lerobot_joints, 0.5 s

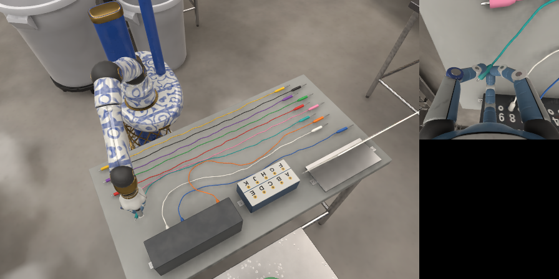R joints 27 43 9 82 -10 52 -77, 578 -210 932, 5 -6 -100, 47 88 -3, 5, tips 0 -14 146, 6 7 144, -5 7 143. Torso joints 554. Base. Camera 1084 -131 2007, -51 24 -83, 47 88 -4
{"j1.pos": 27.1, "j2.pos": 43.0, "j3.pos": 9.2, "j4.pos": 82.0, "j5.pos": -10.4, "j6.pos": 51.7, "j7.pos": -76.6, "grip.pos": 4, "thumb_x.pos": 0.0, "thumb_y.pos": -13.9, "thumb_z.pos": 145.5, "index_x.pos": 6.3, "index_y.pos": 6.6, "index_z.pos": 143.6, "middle_x.pos": -5.3, "middle_y.pos": 6.6, "middle_z.pos": 143.3, "t1.pos": 554.4, "forward.pos": 0.0, "left.pos": 0.0, "turn_left.pos": 0.0}

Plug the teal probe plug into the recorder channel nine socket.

{"j1.pos": 28.7, "j2.pos": 46.3, "j3.pos": 18.1, "j4.pos": 77.8, "j5.pos": -14.5, "j6.pos": 48.9, "j7.pos": -99.3, "grip.pos": 9, "thumb_x.pos": 0.0, "thumb_y.pos": 11.1, "thumb_z.pos": 129.5, "index_x.pos": -7.7, "index_y.pos": -13.4, "index_z.pos": 128.6, "middle_x.pos": 5.7, "middle_y.pos": -14.4, "middle_z.pos": 129.3, "t1.pos": 554.4, "forward.pos": 0.1, "left.pos": 0.0, "turn_left.pos": 0.0}
